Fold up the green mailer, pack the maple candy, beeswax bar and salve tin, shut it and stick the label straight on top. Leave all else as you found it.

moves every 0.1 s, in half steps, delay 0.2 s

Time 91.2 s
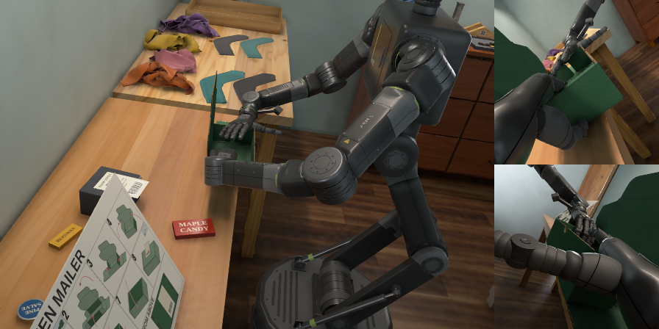C532 R521695579500575434468437429096t622501540i527644597m504653602r482645598l456619588e594648650 L509691537504589545492545411025t516467621i521426625m504430624r488428622l472425609e560629454

Rl510506494 Lt498536501i500506501l500501501
Rl506508491 Lt499537501
Rl500505494 Lt499537499
Rl492502496 L501512485496498500500t499538498i500501500
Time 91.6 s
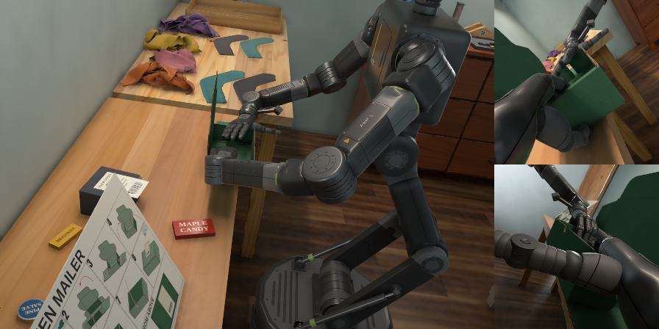C532 R521695580500575434468437429096t622501540i527644597m504653602r482645598l466621589e594648650 L510690538504589546492546412043t516476622i521415625m504419625r487418622l473414609e559629454

Rl491502496 L500496477494498500500t498540497
Rl491502496 L499480475489496500500
Rl493497502 L499468481487496500500t499528496
Rl495494506 L502454493481494501500t499512497
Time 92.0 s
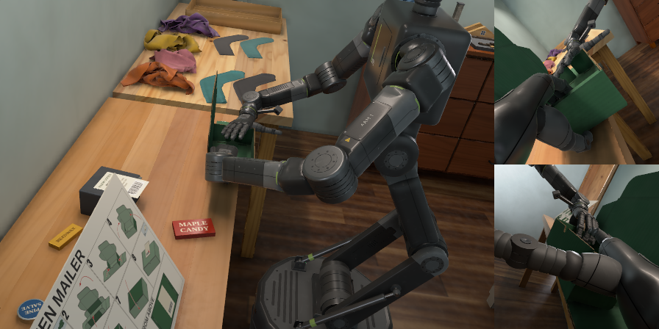C532 R521695580500575434468437429096t622501540i527644597m504653602r482645598l461626581e594648650 L510688537504590544492545411055t516489624i521419626m504419625r487418622l473416609e560628452

Rl499493508 L501440504475490501500t500485503
Rl505493508 L506434515466486500500t500477504e468420478
Rl509497506 L508430522457482499500t500479503
Rl512499503 L505442519464484501500t501485501
